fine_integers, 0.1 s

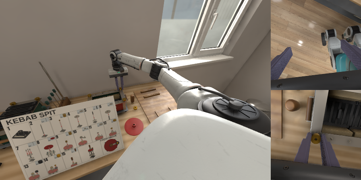R 575 -451 131, 0 0 -100, 54 84 0, 23. L 247 279 365, 0 0 -100, 0 -100 0, 128. Base. Head -52 38. Camera 122 -68 561, 49 -62 -61, -79 -61 0
57455,-45069,13111,8836,30144,52,2327,24717,27939,36480,31406,-3,27,12800,0,0,0,-9092,6578

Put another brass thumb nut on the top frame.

57600,-45106,12858,8821,30107,46,21,24782,27896,36468,31412,-2,14,12800,3,-7,-1,-9087,6578
